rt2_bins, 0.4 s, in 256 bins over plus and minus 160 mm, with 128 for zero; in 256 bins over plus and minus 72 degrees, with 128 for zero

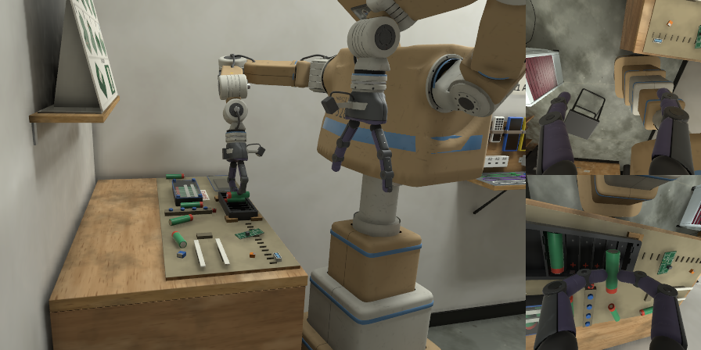R 336 -195 63, 4 27 -96, 2 96 27, 12, tips 0 -16 130, 0 13 131. L 280 254 233, 0 0 -100, 0 -100 0, 126, tips 0 75 146, 0 -74 147. Base. Camera 757 848 413, -42 -88 -25, -91 42 4

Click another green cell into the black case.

0 127 148 120 131 131 117 255 128 128 128 128 128 128 128 128 128 128 128 128 0 128 128 128 128 128 128 128 128 128
